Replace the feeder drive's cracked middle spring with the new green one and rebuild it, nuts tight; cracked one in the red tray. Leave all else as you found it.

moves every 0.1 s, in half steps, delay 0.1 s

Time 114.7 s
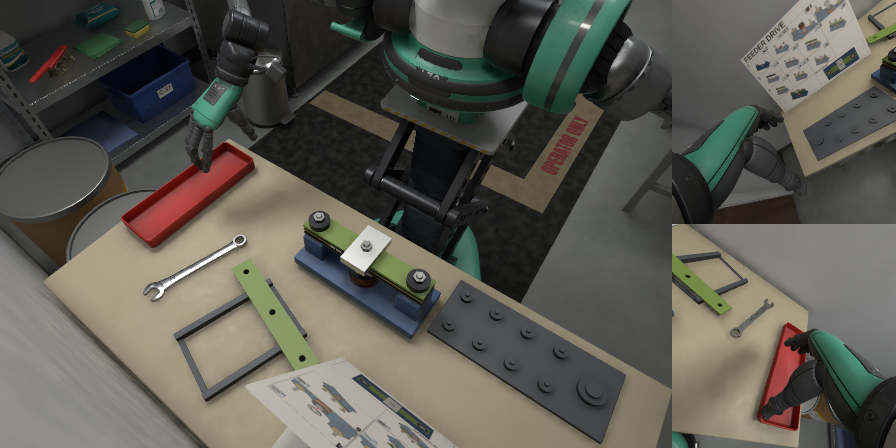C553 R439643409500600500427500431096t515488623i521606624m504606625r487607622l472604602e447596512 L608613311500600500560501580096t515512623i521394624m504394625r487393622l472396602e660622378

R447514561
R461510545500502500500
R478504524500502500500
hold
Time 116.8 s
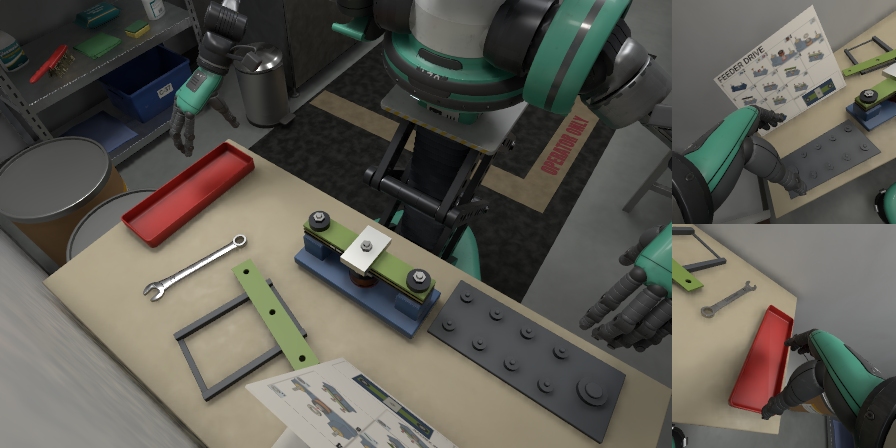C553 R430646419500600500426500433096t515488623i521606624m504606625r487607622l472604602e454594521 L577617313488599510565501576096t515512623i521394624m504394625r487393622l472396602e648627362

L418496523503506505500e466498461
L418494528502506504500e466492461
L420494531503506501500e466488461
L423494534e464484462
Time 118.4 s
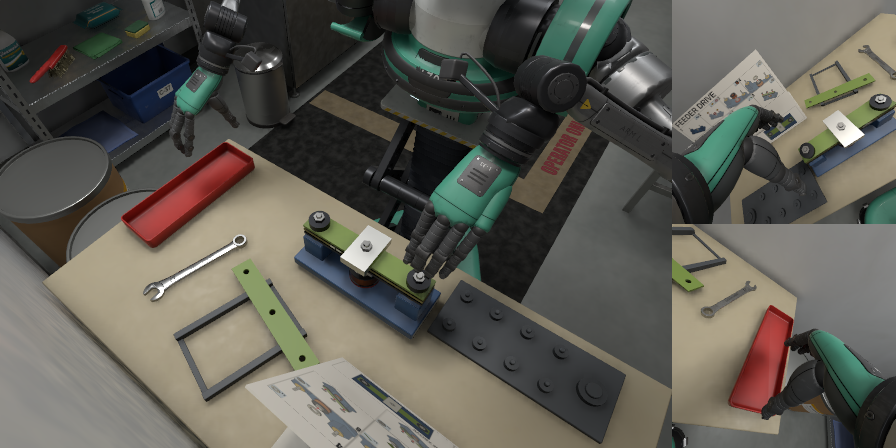C553 R430646419500600500426500433096t515488623i521606624m504606625r487607622l472604602e454595521 L532617336495600506567499574096t515512623i521394624m504394625r487393622l472396602e628606340

L494508507494492496500e498470496
L498508505494492496500e501472497
L499508503496494497500e497476499
L501506502496496497500e502484499
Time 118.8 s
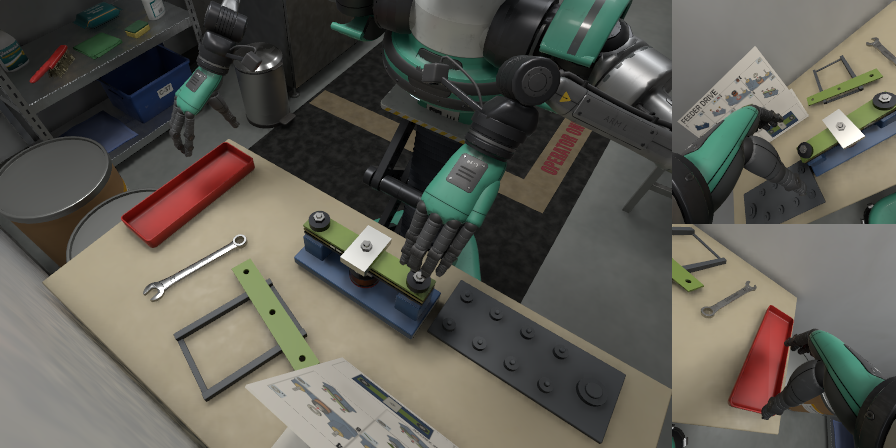C553 R430646419500600500426500433096t515488623i521606624m504606625r487607622l472604602e454595521 L531620337499600502562500578096t515512623i521394624m504394625r487393622l472396602e627598339

L502504499497496499500e498488501
L502504499499496498500e500488500
L503504501499496498500e500490500
hold
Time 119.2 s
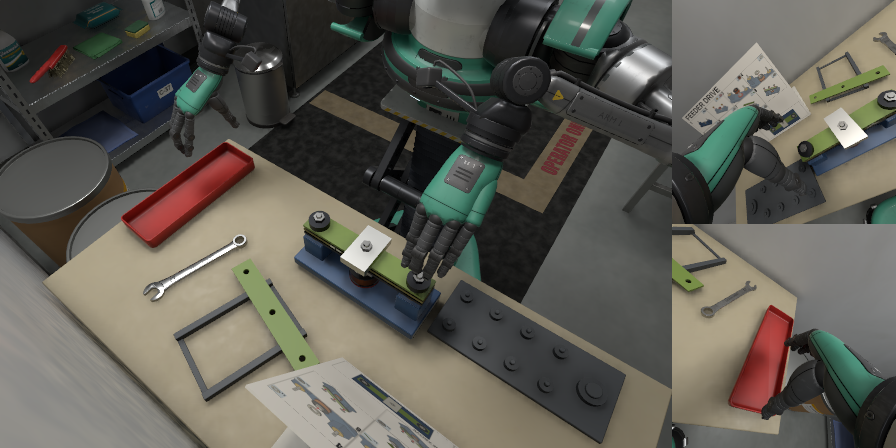C553 R430646419500600500426500433096t515488623i521606624m504606625r487607622l472604602e454595521 L531621337500600501560500580096t515512623i521394624m504394625r487393622l472396602e627596339

L500500500
hold
hold
hold
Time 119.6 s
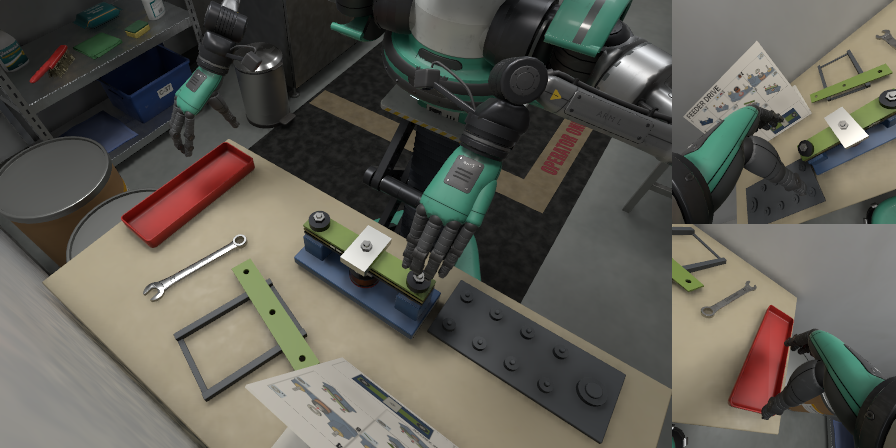C553 R430646419500600500426500433096t515488623i521606624m504606625r487607622l472604602e454595521 L531621337500600500559500580096t515512623i521394624m504394625r487393622l472396602e627596339

Lm500502500
Li498500500m500519499r500511501l500502501
Li496500500m500544485r500542494l502524507
Li495500500m502556462r502564467l506554496
Lm502542456r503552448l507562468
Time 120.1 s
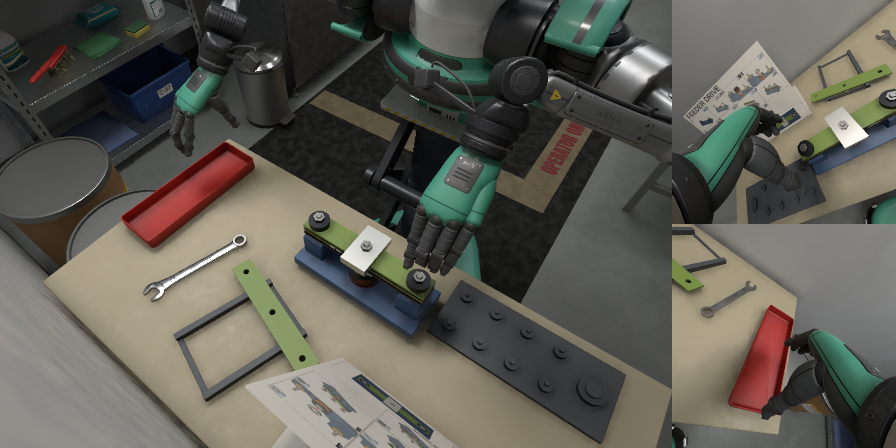C553 R430646419500600500426500433096t515488623i521606624m504606625r487607622l472604602e454595521 L531621337500600500559500580086t515512623i518395624m504427618r487421620l473410608e627596339

Li498500500m502519468r502523454l504539454
Lr501503475l502512463
Lm500501494l500499483
Li500501500m500500495r500500497
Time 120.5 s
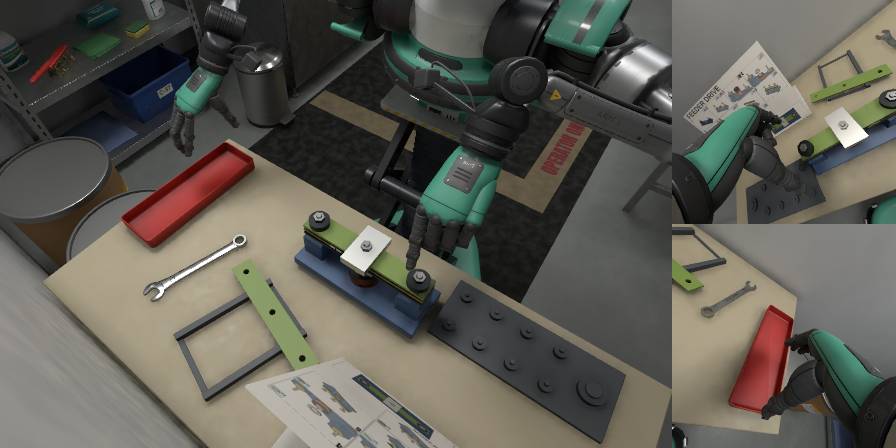C553 R430646419500600500426500433096t515488623i521606624m504606625r487607622l472604602e454595521 L531621337500600500559500580071t515512623i516395624m506457578r490460568l478461562e627596339

L500502500500506500500t500494501i500506501l500500497
L499508498500516500500t500489501i500511501r500500499
L497512495500522500500t500488501i499515498
L497514495500526500500t500489499i499514492
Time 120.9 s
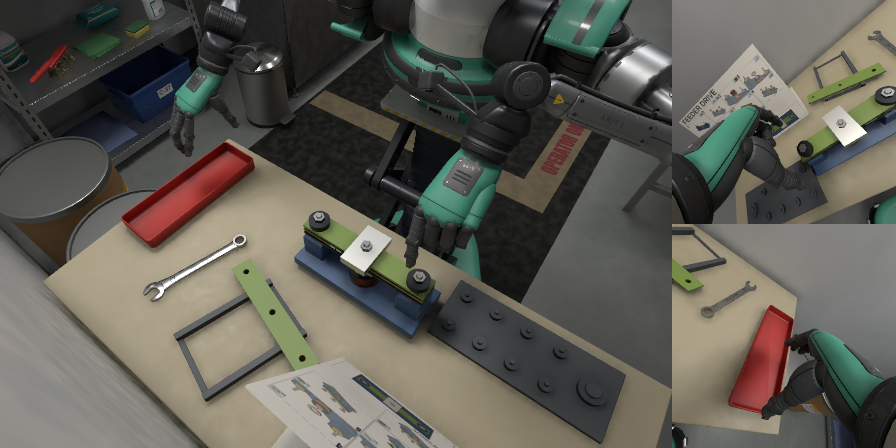C553 R430646419500600500426500433096t515488623i521606624m504606625r487607622l472604602e454595521 L531623337500600500567500574056t515502624i515407625m506457574r490460566l478461559e629596340

L497514495500526500500t500489493i500513485
L497514495501526502500t500487485i501511485
L497514495501526502500t501489484i502510490
L497514495500528500500t501491488i502510496
